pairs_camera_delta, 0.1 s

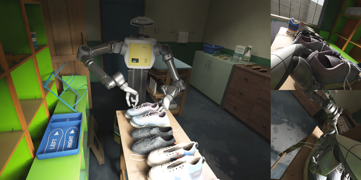R -23 110 1172, 0 99 16, 99 -2 14, 13, tips 15 30 135, 16 71 135, 7 47 80, -11 43 71. L 133 161 1151, -80 58 16, -11 -41 91, 66, tips 11 -5 134, 27 -87 136, 8 -88 135, -11 -91 131. Base. Camera 869, 5 -90 -43

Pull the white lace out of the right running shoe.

R: position x=+0 y=+1 z=+0 grip=-5 thumb thumb_x=+1 thumb_y=+6 thumb_z=+0 index index_x=+0 index_y=-3 index_z=+0 middle middle_x=+0 middle_y=+0 middle_z=-1 ring ring_x=+0 ring_y=+0 ring_z=+0 | L: position x=+0 y=+8 z=+5 rotation rx=+0.7 ry=-0.1 rz=-0.1 grip=-15 thumb thumb_x=+5 thumb_y=-53 thumb_z=-12 index index_x=-4 index_y=+30 index_z=-7 middle middle_x=-2 middle_y=+19 middle_z=-4 ring ring_x=+0 ring_y=+7 ring_z=+0 | base forward=+0 left=+0 turn_left=+0.0
